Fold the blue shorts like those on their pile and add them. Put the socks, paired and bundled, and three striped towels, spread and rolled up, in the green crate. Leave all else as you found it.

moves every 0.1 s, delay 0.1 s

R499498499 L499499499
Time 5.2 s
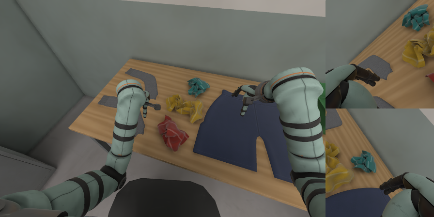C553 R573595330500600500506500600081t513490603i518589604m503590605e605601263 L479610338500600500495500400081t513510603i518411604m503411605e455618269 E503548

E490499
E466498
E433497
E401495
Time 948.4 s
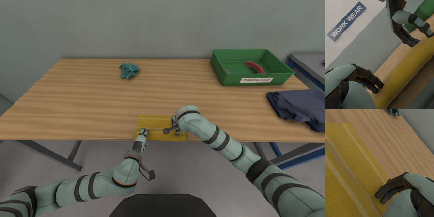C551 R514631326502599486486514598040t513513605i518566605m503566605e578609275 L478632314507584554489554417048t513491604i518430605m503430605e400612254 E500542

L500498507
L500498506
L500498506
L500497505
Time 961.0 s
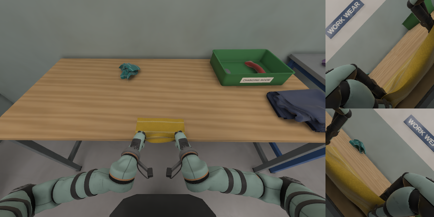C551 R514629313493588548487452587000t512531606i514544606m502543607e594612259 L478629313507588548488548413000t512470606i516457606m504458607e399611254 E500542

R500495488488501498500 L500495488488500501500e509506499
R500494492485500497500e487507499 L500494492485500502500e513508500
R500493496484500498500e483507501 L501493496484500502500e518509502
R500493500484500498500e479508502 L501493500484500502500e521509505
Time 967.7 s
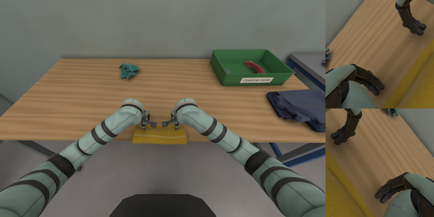C551 R514629333502599486486514598041t513513604i518565605m504566605e577606279 L478629332498599487486486402040t513487605i518434605m503434605e416606277 E500542

R498486493506500501500 L501486494506500499500
R498484490508500501500 L501484491508500499500
R499488486511500501500 L500488487510500499500
R500493482512500502500 L500493483512500499500
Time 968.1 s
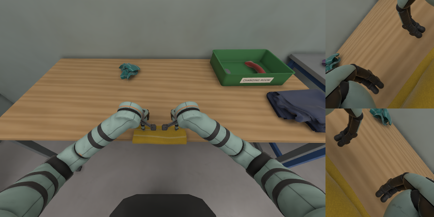C551 R513624330500600497486503599048t513509604i518569605m504569605e578606278 L478624330499600497487497401048t513491605i518431605m503431605e415607275 E500542

R500496480512500502500 L500496480512500499500
R500497480511500501500 L500497479511500498500
R500497480509500501500 L501497480510500498500
R500498480509499501500 L500498480509500499500
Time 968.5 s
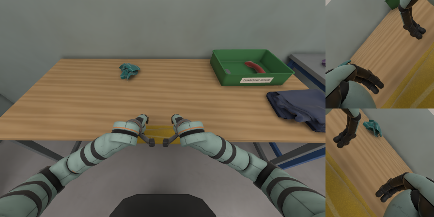C551 R513623322498599515486485598048t513509604i518569605m504569605e582610272 L478622323502599515487515402048t513491605i518431605m503431605e410610268 E500542

R500499480510500501500 L500499480510500499500
R501500480511500502500 L500500480511500499500
R501502482513500502500 L500502482513500499500
R500505485514500502500e514499491 L500504484514500498500
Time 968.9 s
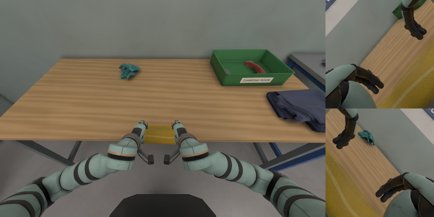C551 R513622315495595531487469594048t513509604i518569605m504569605e586613265 L478622315504595531487531406048t513491605i518431605m503431605e406613260 E500542

R500510489513500502500e514497494 L500510488513500498500
R501515492510500501500e511497494 L500515493511500498500
R501517494508500501500 L500517495508501499500
R500517496507500501500 L499517496507501499500
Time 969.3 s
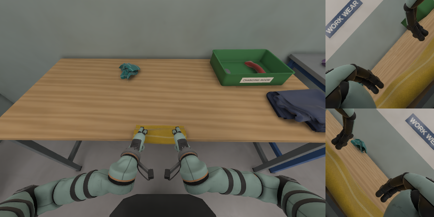C551 R513628311494588547488452587048t513509604i518569605m504569605e592612261 L478627311506588548488548413048t513491605i518430605m503431605e401612254 E500542

R500513498506500501500 L499513497506500499500e495498498
R500508498504499501500 L500509498504500500500
R500504499 L500504499
hold
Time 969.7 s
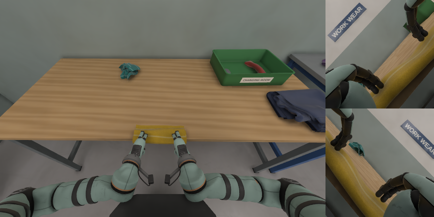C551 R513633310492584554488445583048t513509604i518569605m504569605e594612259 L478633310507584554488555417048t513491605i518430605m503431605e399611253 E500542

hold
hold
R500499502 L500498503
R500499506500501500500 L500498507
R500498508 L500499508500500499500
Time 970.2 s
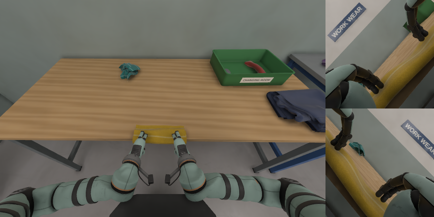C551 R513633311492584554488446583048t513509604i518569605m504569605e594612259 L478633311507584554488555417048t513491605i518430605m503431605e398611253 E500542

R500498508 L500498507
R500497507 L500497507
R500497506 L500497507
R500497507e500496508 L500498507
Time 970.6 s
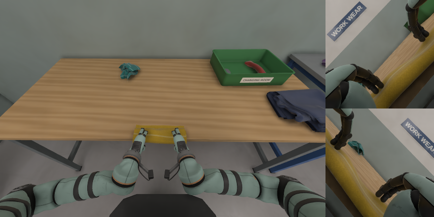C551 R513633315492584554489446583048t513509604i518569605m504569605e593611261 L478633315507584554489555417048t513491605i518430605m503431605e399611255 E500542

R501496507e500496508 L500497507
R501494505e500497505 L500494505
R500492503e499498504 L501492503
R500492502e499498503 L501492502
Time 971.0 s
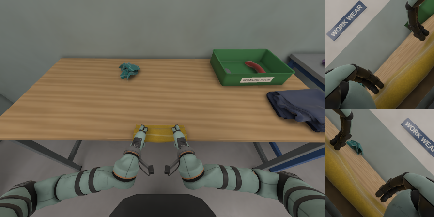C551 R513631318492584554488446583048t513509604i518569605m504569605e593610263 L478631318507584554489555417048t513491605i518430605m503431605e399610257 E500542

R500492502e499498503 L500491503
R500492503 L500491503
R500492504 L500493503
L500496502
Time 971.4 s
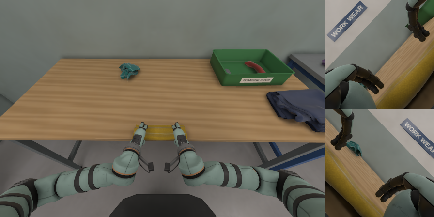C551 R513629319492584554488446583048t513509604i518569605m504569605e593609265 L478628319508584554489555417048t513491605i518430605m503431605e399609259 E500542

hold
L500498500
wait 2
R500499499t500504500i500497500m500498500 L500499498t500496500i500503500m500503500
R500500498t500506500i500495500m500496500 L499500497t500494500i500505500m500505500
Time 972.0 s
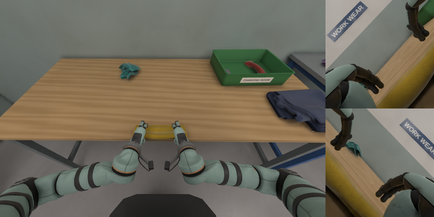C551 R513628320492584554488446583048t513509604i518569605m504569605e593609265 L478628320508584554489555417048t513491605i518430605m503431605e399609259 E500542

R500500497t500506500 L499501497i500505500
R500500497t500505500i500495500m500496500 L500501497t500495500i500505500m500505500
R501501497t500504500i500495500m500496500 L500500496t500496500i500505500m500505500
R501501497t500504500i500495500m500496500 L500500496t500495500i500505500m500505500
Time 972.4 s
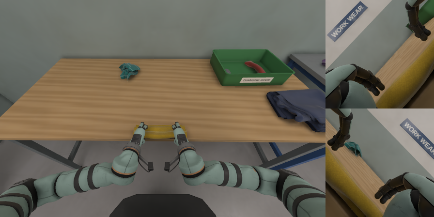C551 R513628319492584554488446583038t513514604i518564605m504565605e593609265 L478628319507584554489555417038t513486605i518436605m503436605e399609258 E500542

R500500497i500495500m499496500 L500500497t500495500i500505500m500505500
R500500497t500504500i500495500m499496500 L500500497t500495499i500505500m500505500e498498502
R501500497i500495500m500496500 L499501497t500495499i500505500m500505500
R501501497t500504500i500495500m500496500 L499500497t500495500i500505500m500505500
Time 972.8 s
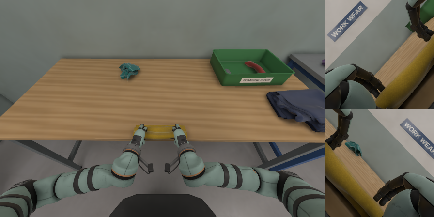C551 R513629318492584554488446583030t513518604i518559605m503561605e593610264 L477629318508584554489555417028t513481605i518441605m503441605e398609258 E500542

R500501497i500495500m500496500 L500500497i500505500m500505500
R500500497t500504500i500495500m500496500 L500500497t500497500i500505500m500505500
R500500497t500504500i500494500m500496500 L500500497t500496500i500505500m500505500
R500500497t500504500i500494500m500496501 L500500497t500495500i500505500m500505500
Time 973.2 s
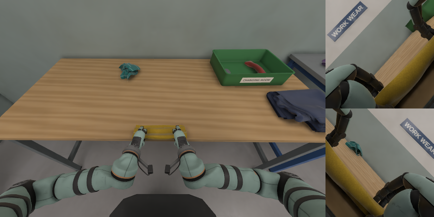C551 R513630317492584554489446583020t513522604i518552606m503556605e593610263 L477630317508584554489555417016t513476605i518447605m503448605e398609257 E500542

R501500497t500504500i500494499m500496500 L500500497i500505500m500505500
R501500497t500505500i500492499m500495500 L499500497t500495500i500506500m500505500
Rt500506500i500492499m500495500 Lt500494500i500506500m500505500
Rt500503500m500495500 L500499498t499494500i500506499m500505500
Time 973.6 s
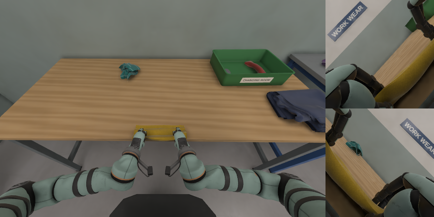C551 R513630316492584554488446583015t513523605i518549606m503551605e594610262 L477630316508584554489555417006t513472605i518453606m503453605e398609256 E500542

Rt500503499i500497499m500494500 Lt499493499i500507498m500506499
Rm500493499 Lt499491499i500507498m500506499
Rm500493499 L500499500t500492498i500504499m500503499
Rm500492499 Lt501485495i499509497m501505497
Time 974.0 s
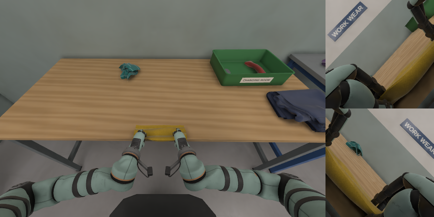C551 R513630316492584554488446583014t513521606i518547606m503547606e594610262 L477630316508584554489555417002t513471606i518456606m503457606e398610256 E500542

R500499499m500492499 Lt501478492i498513495m501508496
Rt499507499i499496499m501497498 Lt501477492i498514494
Rt500513497i499492497m501496497
Rt500519495i499488496m501494496
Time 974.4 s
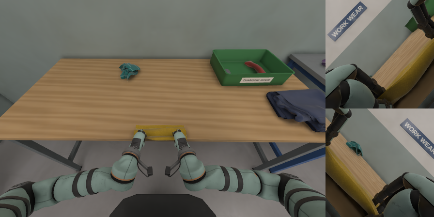C551 R513631316492584554488446583013t514520605i518547606m503544607e594610262 L477630316508584554489555417001t513470606i518457606m503457606e398610256 E500542

Rt500521494i499487495m501492496
hold
hold
R500498496499500499500 L500499496498500500500
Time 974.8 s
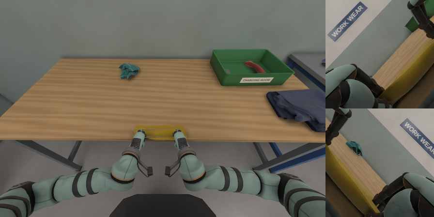C551 R513631316492584554489446583008t514524605i518545606m504543606e594610262 L477630316508584554489555417001t512470606i517456606m503456607e398610256 E500542

R501497492497500499500 L500497492496500500500
R501495490494500499500 L500495490494500501500
R501493490492500498500e497502500 L499493489491500502500
R501491494488500498500e494502503 L499492494488500502500
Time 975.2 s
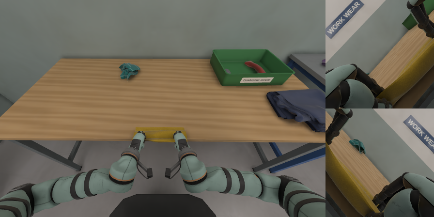C551 R513629313493587548488451587007t514524605i518544606m504543606e593611261 L477629313507588548488548413001t512469606i517456606m503456607e398610255 E500542

R500491499485500498500e489503504 L500492500485500502500
R500492503484500497500e486504505 L500492503484500503500
R500493504483500497500e483505506 L500492504483500503500
R500494506483501497500e481504508 L500493506483500502500e517502515
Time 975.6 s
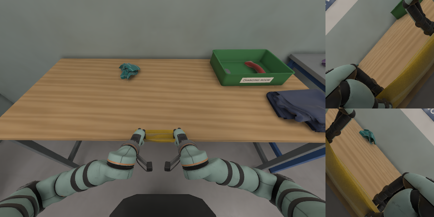C551 R513627312497596527486473595007t514524605i518544606m504543606e589613262 L477627312504596526487527405001t512470606i517456606m503457607e402612257 E500542

R500494509484501498500 L500494509484500502500e517501517
R500495510484500498500 L500496510484500502500e518501516
R501497510483500498500 L500497510483500502500e518500516
R501497509483500499500t500518494 L500497510483500501500
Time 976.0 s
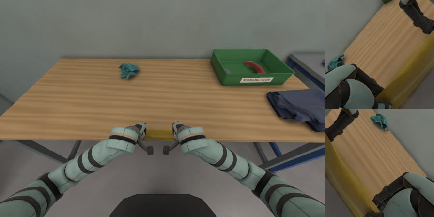C551 R513625316500600502486498599007t514524605i518544606m504543606e580614266 L477626315501600501486501401001t512470606i517456606m503457607e410613264 E500542

R500498509484500500500 L500498509484500501500
R500498510484500499500 L500498509484500501500
R500498510484500499500 L500499510483499501500
R500500510484501500500e494486521 L500500510483499500500
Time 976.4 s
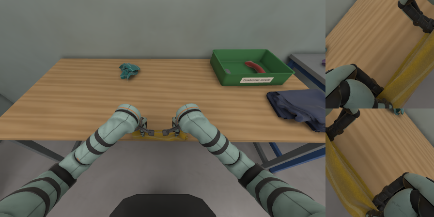C551 R513625319501597476486524596002t515527604i518542605m504541605e572613272 L477625319500597476486476404001t512470606i517456606m503457607e417611271 E500542

R500501510484501500500t500515495e503479526 L500500510484500500500
R501500509483501500500i499490496e506476527 L500500509484500500500
R501501509483501500500m500494497e504476525 L500501509484499500500e501481522
R501502509484501500500e499480520 L500502509484499500500e500478522
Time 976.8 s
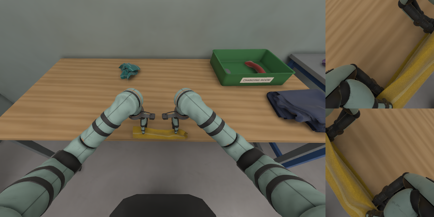C551 R513626323501588452487548587002t515527604i519542605m504541605e572605282 L477626323500587452487452413001t512470606i517456606m503457607e420605280 E500542

R501502509484500501500t499516495 L499503509484500500500
R500503508484500501500 L499503508484500499500
R500504507485500500500 L500504507484500499500
R501503505488500500500 L500503506488500500500
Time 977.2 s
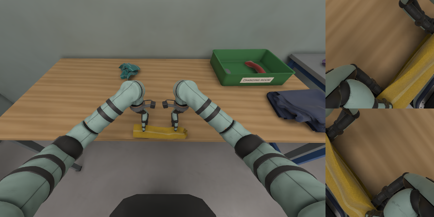C551 R513627326501573431487568572002t515527605i520541605m504541605e570597289 L477628326500572431487431428001t512470606i517457606m503457607e421597288 E500542

R501502503492501501500 L500501503492500500500
R501500501496501501500 L500500500
R500498499499500500500
hold
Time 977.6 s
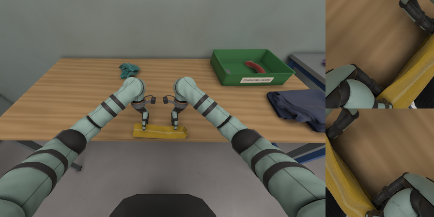C551 R513628328500565424487576564002t515527605i520541605m504541605e567594292 L477629327500564423487424436001t512470606i517457606m503457607e424594291 E500542

hold
R500496498506500500500m500495498 L500497498506500500500t502478492i500513495
R500494496512499499500t499511496i498497498m500501499 L500496497511500501500t501486495i501506498m500502498
R500495497513499499500t498500499i498509501m499512501 L500497497513500501500t500501498i500493500m500491499
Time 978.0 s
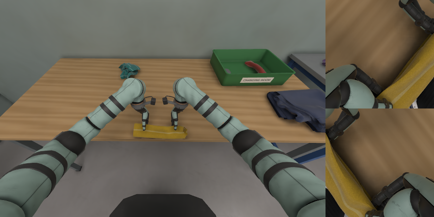C551 R513628327500569428487571569002t515527605i520541605m504541605e568595291 L477628327500569428487428432001t513470606i519457606m503457607e424594290 E500542

R499498499512499499500t498492500i500518501m500518500 L500498499512501501500t499510498i499484501m500485499e500512490
R499499501512500499500t498490500i500519500m500516500 L500499501511501501500t500513498i499482499m500483499
R499500501511500500500i499514499m500512499 L501500501511500501500i499485499
R500500501510499500500i499506499m500505500 L501499501511500501500t500506500i499494499m500495500
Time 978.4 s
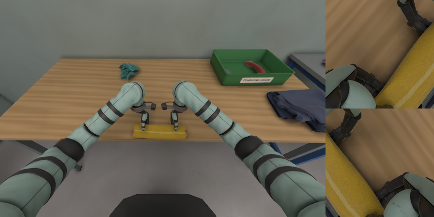C551 R513628328502582442488557581025t513520604i519558606m504558605e570598289 L477629328499581441487442420024t513479604i518443606m503442605e422599287 E500542

R500500501510499499500i499501500 L501498501510501501500
R499499501509499499500 L501498501509501501500i500501500
R499500500508500499500 L501498501508500500500
R500500501508500500500 L500498501508500500500
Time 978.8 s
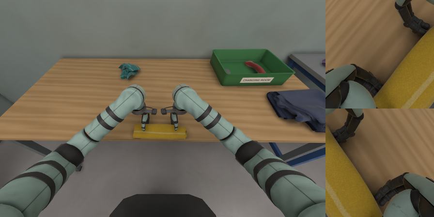C551 R513629330503589455487545588031t513518604i518561605m504561605e570601286 L477629330497589454487454412031t513483604i517439605m503439605e422602284 E500542

R500499501508499500500 L500499501508500501500
R500499500507499499500 L500499501507501501500e502506494
R500499499506500499500 L501499499506501500500
R500500499505500500500 L500500498505500500500
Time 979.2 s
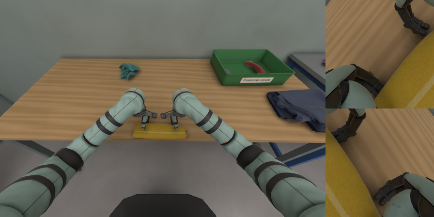C551 R513629331504594465487535593031t513517604i518561605m504561605e571603283 L477629331496593464487464408031t513483604i517440605m503439605e421605281 E500542

R500500499504500500500 L500500499504500501500
R500500499503500500500 L500500499503500501500
R500499499
hold
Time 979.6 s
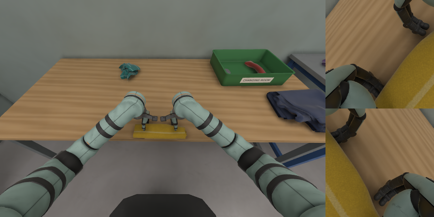C551 R513630331504595470487530594031t513517604i518561605m504561605e572605282 L477630331496595470487469406031t513483604i517440605m503439605e421606279 E500542

hold
R500494501t500497500i500503500m500503500 L499495504t500501500i500498500m500498500
R500490503t500492500i500509500m500509500 L498490509
R500487501503501500500t500486500i500514500m500514500 L494484509504501499500
R499484498506502501500t500483500i500517500m500517500 L488479506509502498500t500501500
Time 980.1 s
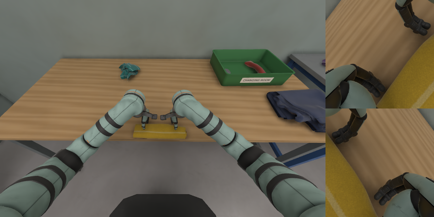C551 R513628332504595470487530594036t513515604i518564605m504564605e572604283 L477628333496595469487469406032t513483604i517438605m503438605e421605281 E500542

R497484496507501501500t500481500i500518500m500518500 L484478503510502498500
R496486496507501501500t500486499i500513499m500514499 L481479502509501499500
R496490496506502501500i500507499m500508500 L480481501509501499500
R496494496506502501500m500503500 L479482499508501499500
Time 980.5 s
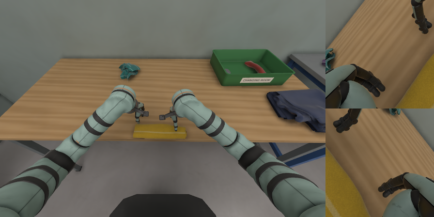C551 R512622331502598480488521597079t512494604i518586605m503585605e573604283 L470620336497598483484483403034t513484604i517438605m503437605e414603279 E500542

R494496495505502500500 L478484497507501499500
R491497494504502500500 L478485495506500499500
R489497494504502500500 L477486493506500499500
R488498493503501500500 L477488491506500499500
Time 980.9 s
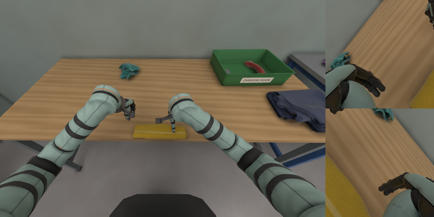C551 R509621330501599487491513599081t512492604i518585606m503588605e571605282 L461613335499600494483494402034t513484604i517438605m503437605e405602275 E500542

R487498492503501500500 L477488489505500499500e483501483
R486498492503502501500 L478488488505500500500
R487498493503502501500 L479488487505500500500
R487498493504502500500 L480487486505500499500
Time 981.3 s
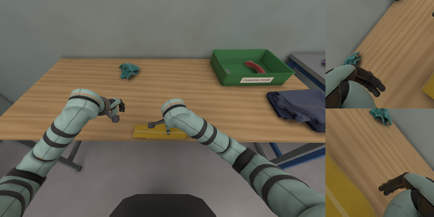C551 R503620327501600492494508599081t512492603i518585605m503588605e567606282 L451608331501600503483503402034t513484604i517438605m503437605e397602267 E500542

R489499493504502500500 L482485485505500499500
R490501493503502500500 L485483485505500499500
R491504494502502500500 L488482484505500500500
R493506496502502500500 L490482483504500500500
